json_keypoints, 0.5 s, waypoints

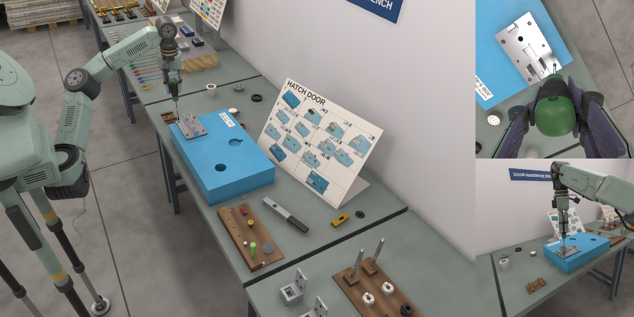R 696 289 271, 0 -1 -100, -86 52 0, 31. Base. Camera 349 -979 1042, 33 67 -67, 89 -45 0
{"arm": {"points": [696.3, 289.9, 391.2, 717.8, 276.3, 271.3, 674.5, 302.4, 271.2]}, "base": [0.0, 0.0, 0.000]}

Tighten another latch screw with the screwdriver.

{"arm": {"points": [695.7, 289.7, 392.1, 704.5, 295.6, 272.1, 687.5, 283.1, 272.1]}, "base": [0.4, 0.0, 0.000]}
